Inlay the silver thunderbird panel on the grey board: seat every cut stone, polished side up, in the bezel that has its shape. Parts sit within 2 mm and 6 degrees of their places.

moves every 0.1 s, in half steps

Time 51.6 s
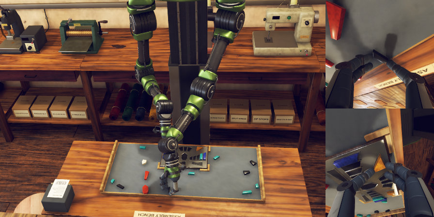C538 R488863635526597498534493594023t500479646i512521647m488518646e451805735 L480866563476597491557506418030t500524646i512477647m488478646e530779648

Ri500503500 Lt500496499i500503499m500503499
Rm500503501
Ri500501500
hold
Rm500501500
hold
R502490502 L501492506
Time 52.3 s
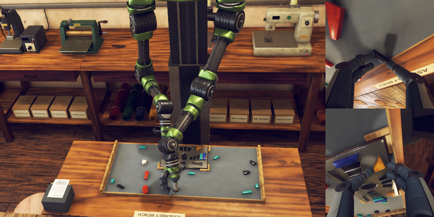C538 R488863635526597498535493594028t500477646i512523647m488521647e451805735 L480866563476597490557506418028t500523645i512477646m488480646e530779648

R502474502 L503470506
R491462504502508502500m500501500 L511448516
R473458507503522508500 L527432536498504502500i500503499
R452462513509540515500t500495500i500504500m500506500 L546436565500508502500i500504499
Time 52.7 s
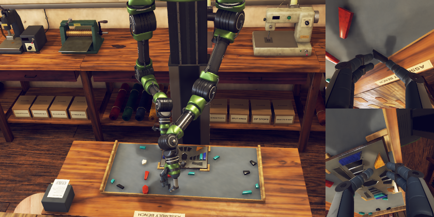C538 R487858635525597497538493592029t500477646i512523647m488522647e451804735 L481860565476597491557506418027t500522645i512477646m488480646e533785653

R430472517512558522500 L568454591500510500500
R414482520517570527500 L583474611500512500500
R402490520522578529500t500498500i500502499 L591490622500514500500
R398496519527582526500 L594496627500516500500
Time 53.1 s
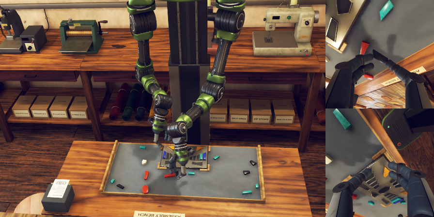C538 R474855638512599499568492573038t500472646i512527647m488527647e452805733 L492854580475596492551506414027t500522645i512477646m488480646e547799671

R396498519531584523500 L594498627500516500500
R396500519532584521500 L594500627502514500500
R396504519533580516500 L592502627502514500500
R404512518531574513500 L587506620502514500500
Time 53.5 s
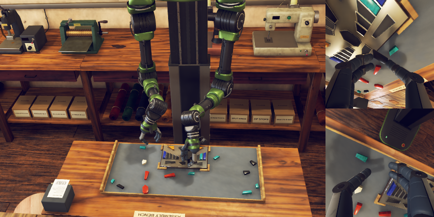C538 R457855641504599513594492533039t500472646i512528646m488528647e457807725 L508854601474596494544506411027t500522645i512477646m488480646e561806692

R420526517528562509500 L576516602500512500500
R441530513521546506500 L557522577500510500500
R465524508513528504500 L533518547
L515510524
